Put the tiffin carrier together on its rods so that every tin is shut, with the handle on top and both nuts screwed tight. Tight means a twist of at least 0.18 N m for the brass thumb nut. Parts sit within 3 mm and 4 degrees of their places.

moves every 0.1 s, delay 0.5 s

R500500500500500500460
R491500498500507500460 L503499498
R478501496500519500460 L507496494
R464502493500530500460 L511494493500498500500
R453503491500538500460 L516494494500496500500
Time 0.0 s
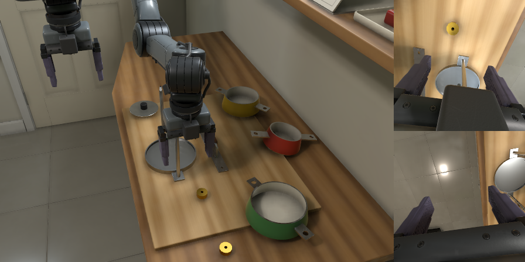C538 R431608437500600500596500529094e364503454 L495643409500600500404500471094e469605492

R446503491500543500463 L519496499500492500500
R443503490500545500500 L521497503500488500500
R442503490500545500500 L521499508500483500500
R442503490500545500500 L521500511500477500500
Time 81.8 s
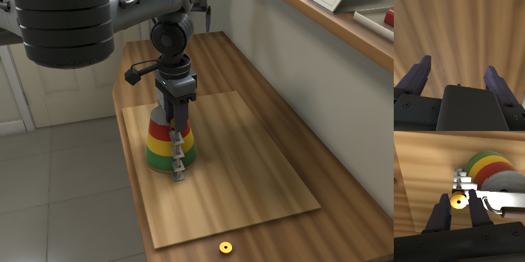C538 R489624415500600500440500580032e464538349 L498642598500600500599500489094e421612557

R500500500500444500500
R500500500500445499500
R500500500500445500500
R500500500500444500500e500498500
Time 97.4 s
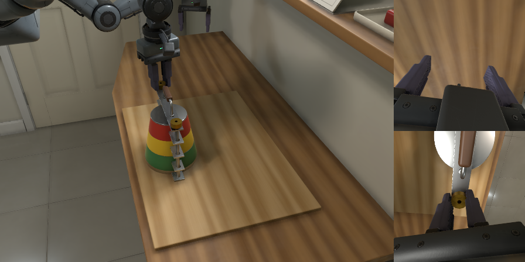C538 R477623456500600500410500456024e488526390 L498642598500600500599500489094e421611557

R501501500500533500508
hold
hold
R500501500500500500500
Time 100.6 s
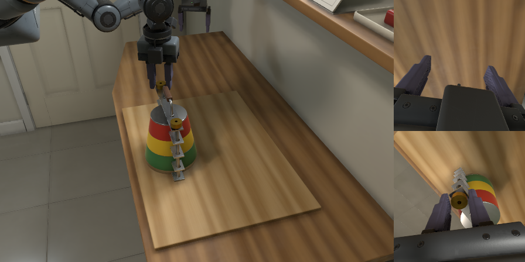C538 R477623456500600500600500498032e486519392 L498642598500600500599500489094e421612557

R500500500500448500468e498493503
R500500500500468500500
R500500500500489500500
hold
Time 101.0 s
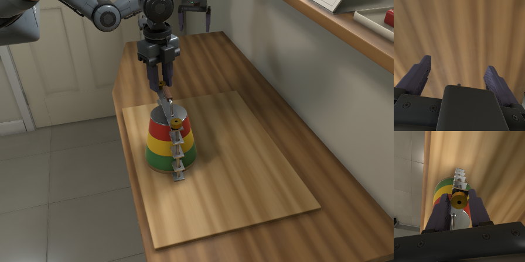C538 R477624456500600500568500573032e485517393 L498642598500600500599500489094e421612557

hold
hold
hold
hold
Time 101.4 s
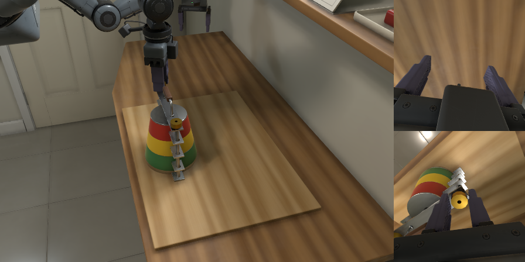C538 R477623456500600500515500599030e484514394 L498642598500600500599500489094e421612557

R500500500500524500500
R500500500500547500500
R500500500500554500500e502506497
R500500500500555500500
R500500500500555500500e501504497
R500500500500555500500
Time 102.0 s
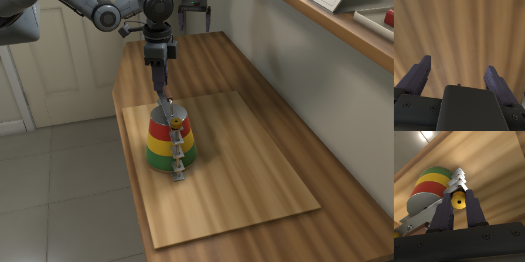C538 R477623456500600500519500598024e484514394 L498642598500600500599500489094e421612557

R500500500500555500500
R500500500500555500500e502506497
R500500500500555500500
R500500500500555500500e501503498
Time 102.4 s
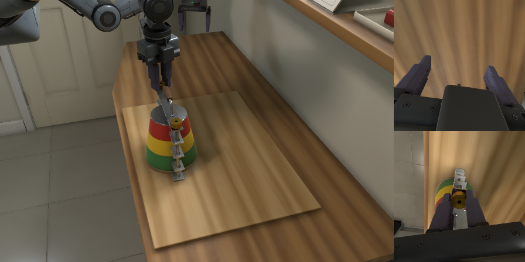C538 R477623456500600500585500552024e485517393 L498642598500600500599500489094e421612557

R501500500500555500500
R501500500500555500500
R501500500500555500500e501504498
R500500500500555500500
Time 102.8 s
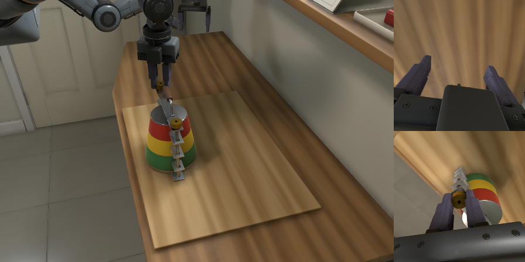C538 R477623456500600500596500471024e486520392 L498642598500600500599500489094e421612557

R500500500500555500500
R500500500500555500500e501504499
R500500500500555500500
R500500500500555500500
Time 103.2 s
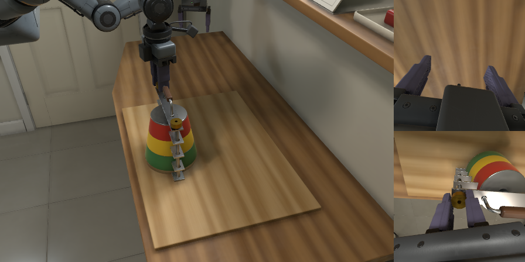C538 R477623456500600500542500409024e487522390 L498642598500600500599500489094e421612557

R500500500500555500500e501505499
R500500500500555500500
R500500500500555500500e501504499
R500500500500555500500
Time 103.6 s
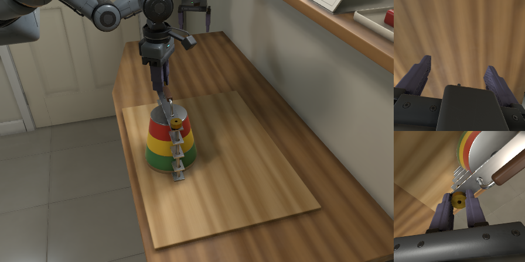C538 R477624456500600500460500408024e487524390 L498642598500600500599500489094e421611557

R500500500500555500500e501504499
R500500500500555500500
R500500500500555500500e500502500
R500500500500551500514
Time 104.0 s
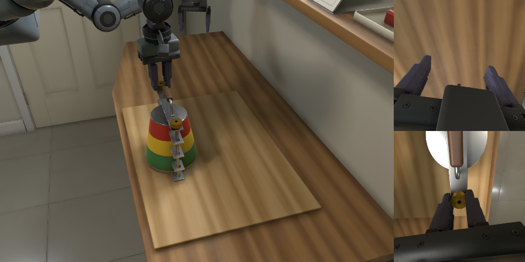C538 R477624456500600500405500469024e488527389 L498642598500600500599500489094e421612557

R500500500500531500508
R500500500500511500500
hold
hold
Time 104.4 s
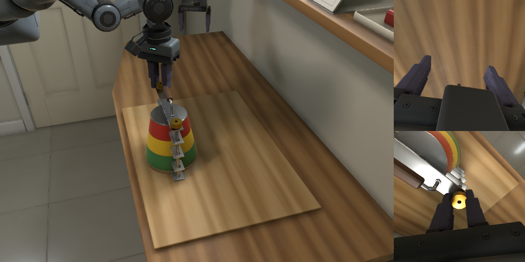C538 R477624456500600500414500550024e488529389 L498642598500600500599500489094e421611557

hold
hold
hold
R500500500500477500500
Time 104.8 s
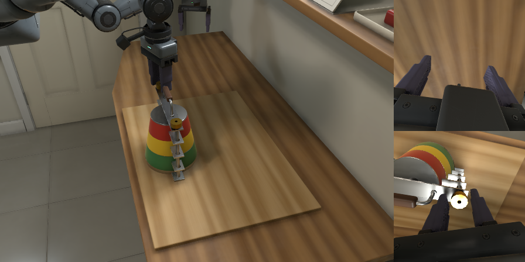C538 R477624456500600500439500579038e488529389 L498642598500600500599500489094e421612557

R500500500500453500500e499495501
R500500500500445500500
R500500500500445500500
R500500500500445500500e499494502
R500500500500445500500
R500500500500445500500
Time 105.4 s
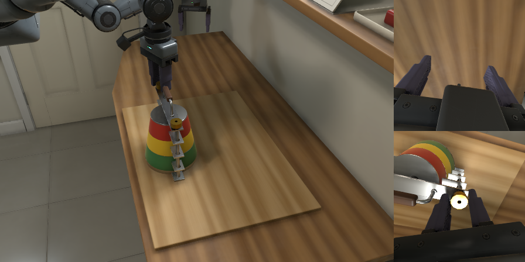C538 R477624456500600500428500570032e488529389 L498642598500600500599500489094e421612557

R500500500500445500500e499496501
R500500500500445500500
R500500500500445500500e498492503
R500500500500445500500
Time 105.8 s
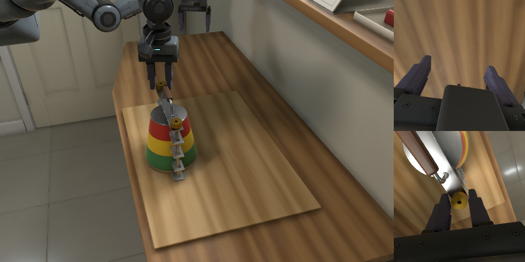C538 R477624456500600500400500493032e488527389 L498642598500600500599500489094e421612557

R500500500500445499500
R500500500500445500500
R500500500500445500500e499495501
R501500500500445500500
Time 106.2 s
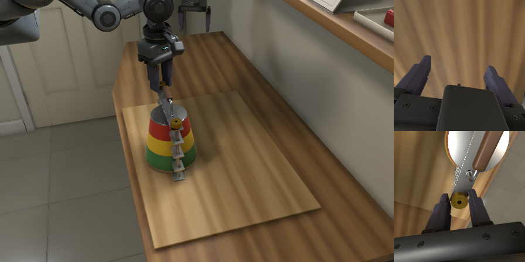C538 R477624456500600500439500421032e488525390 L498642598500600500599500489094e421612557

R500500500500445500500e498493501
R500500500501445500500
R500499499500445500500
R500499500500445500500e498492503
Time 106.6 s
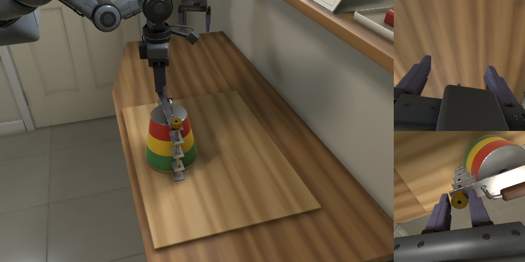C538 R477624456500600500519500402032e487523391 L498642598500600500599500489094e421612557

R500500501500444500500
R500500500500445500500
R500500500500445500500e498494503
R500500500500445500500
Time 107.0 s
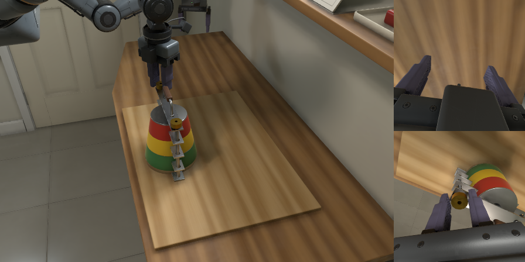C538 R477624456500600500586500449032e486521391 L498642598500600500599500489094e421612557

R500500500500445500500
R500500500500445500500e498494503
R500500500500449500468
R500500499500468500500
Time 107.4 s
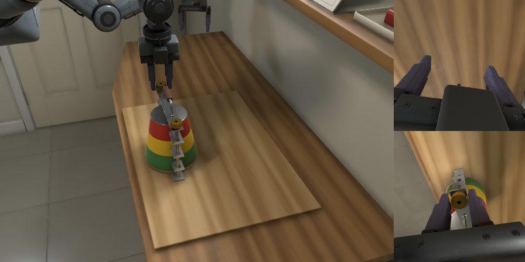C538 R477624456500600500595500531032e486518392 L498642598500600500599500489094e421612557

hold
R500500500
hold
hold
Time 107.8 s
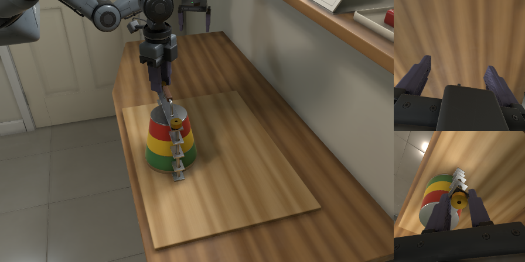C538 R477624456500600500540500592032e485516394 L498642598500600500599500489094e421612557

hold
hold
R500500500500523500500
R500500500500547500500e501503499
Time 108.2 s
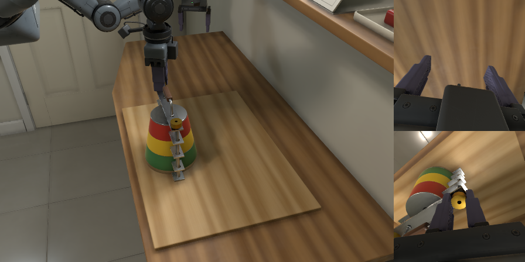C538 R477624456500600500513500599024e484515394 L498642598500600500599500489094e421612557

R500500500500554500500
R500500500500555500500
R500500500500555500500
R500500500500555500500e501503499
R500500500500555501500
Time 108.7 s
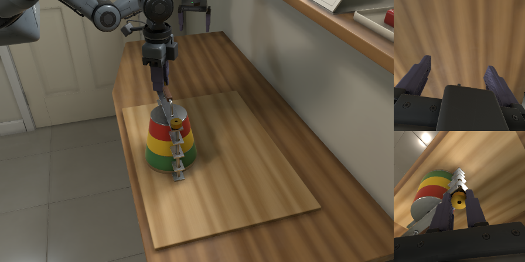C538 R477624456500600500537500593024e485516393 L498642598500600500599500489094e421612557

R500500500500555500500
R500500500500555500500
R500500500500555500500e501504498
R500500500500555500500
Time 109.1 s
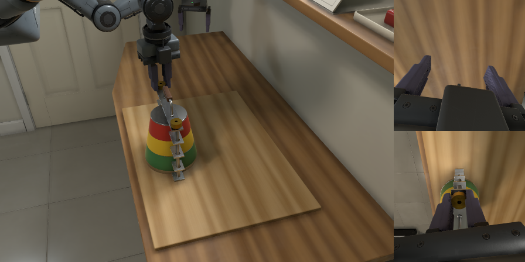C538 R477624456500600500594500535024e486518392 L498642598500600500599500489094e421612557

R500500500500556500500
R500500500500556500500e502505498
R500500500500555500500
R500500500500555500500e501503499
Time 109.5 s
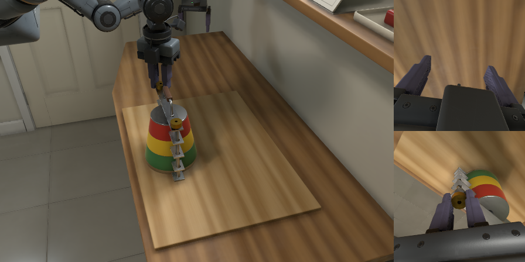C538 R477624456500600500588500453024e486521391 L498642598500600500599500489094e421612557

R500500500500555500500
R500500500500555500500
R500500500500555500500e501504499
R500500500500555500500
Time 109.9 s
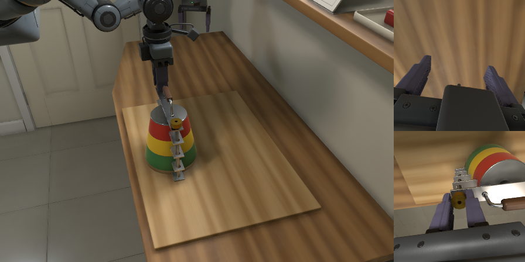C538 R477624456500600500523500403024e487523391 L498642598500600500599500489094e421612557

R500500500500555500500e501504498
R500500500500555500500
R500500500500555500500e501504498
R500500500500555500500
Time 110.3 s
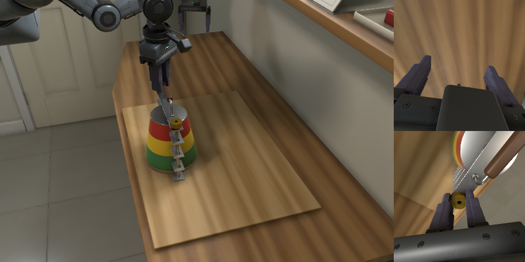C538 R477624456500600500442500418024e487525390 L498642598500600500599500489094e421612557

R500500500500555500500e500503500
R500500500500556500500
R500500500500552500514
R500500500500531500508
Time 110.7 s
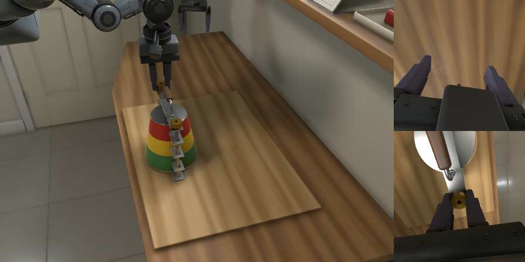C538 R477624456500600500401500489024e488527389 L498642598500600500599500489094e421612557

R500500500500510500500
R500500500500502500500
hold
hold
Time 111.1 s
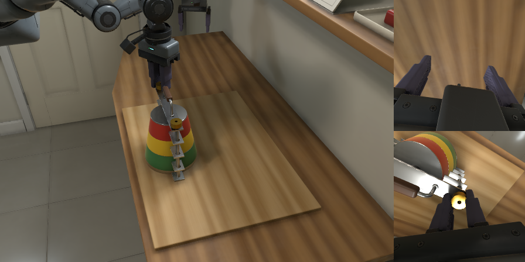C538 R477624456500600500426500567024e488529389 L498642598500600500599500489094e421612557

hold
hold
hold
R500500500500476500500e499495502
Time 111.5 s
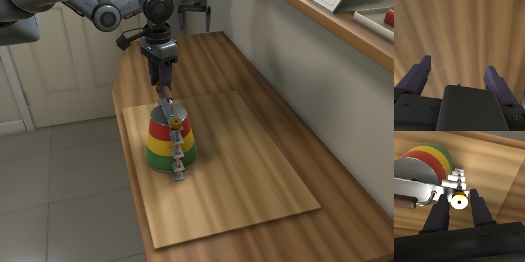C538 R477624456500600500439500579032e488530389 L498642598500600500599500489094e421612557

R500500500500453500500
R500500500500446500500
R500500500500445500500e499494502
R500500500500444500500
R500500500500445500500
R500500500500445500500e499494502
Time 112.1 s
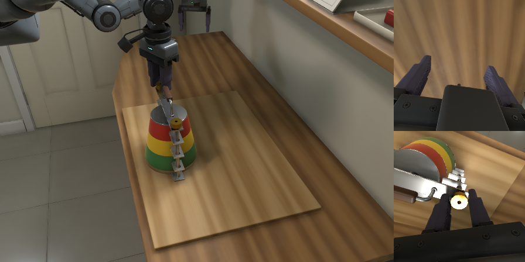C538 R477624456500600500421500562032e488529389 L498642598500600500599500489094e421612557

R500500500500445500500
R500500500500445500500
R500500500500445500500e499495501
R501499500500445500500
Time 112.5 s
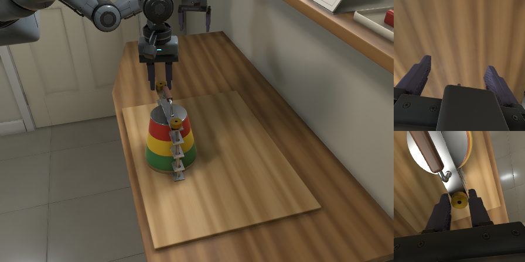C538 R477624456500600500402500482032e488527389 L498642598500600500599500489094e421612557

R501500500501445500500e498494500
R500500500501445500500
R500500500500445499500
R500500500500445500500e498494503
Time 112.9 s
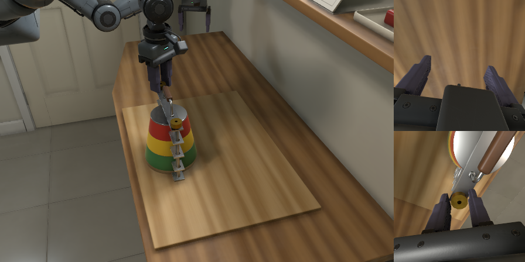C538 R477624456500600500448500415032e488526390 L498642598500600500599500489094e421612557

R500500500500445500500
R500500500500445500500
R500500500500445500500e499495502
R500500500500445500500
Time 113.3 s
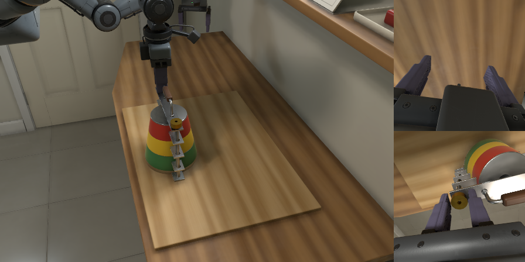C538 R477624456500600500529500404032e487523390 L498642598500600500599500489094e421611557

R500500500500445500500
R500500500500445500500e498493502
R500499500500445500500
R500499500500445500500
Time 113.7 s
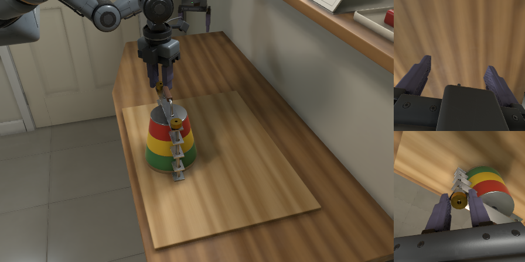C538 R477624456500600500591500458032e486521391 L498642598500600500599500489094e421612557

R500500500500445500500e498493503
R500500500500445500500
R500500500500449501468
R500500500500468501500
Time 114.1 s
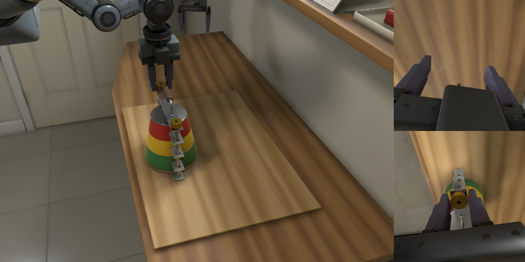C538 R477624456500600500591500541032e486518392 L498642598500600500599500489094e421612557

R500500500500489500500
hold
hold
hold
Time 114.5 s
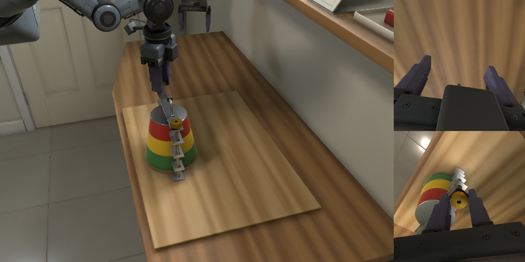C538 R477624456500600500531500595032e485516394 L498642598500600500599500489094e421611557

hold
hold
R500500500500523500500e499499501
R500500500500547500500
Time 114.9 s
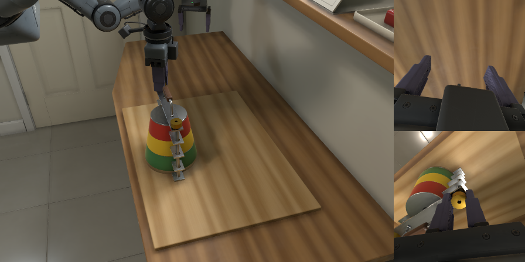C538 R477624456499600500513500599024e485515394 L498642598500600500599500489094e421611557

R500500500500555500500
R500500500500555500500
R500500500500555500500e501504499
R500500500500555500500
R500500500500555500500
R500500500500555500500
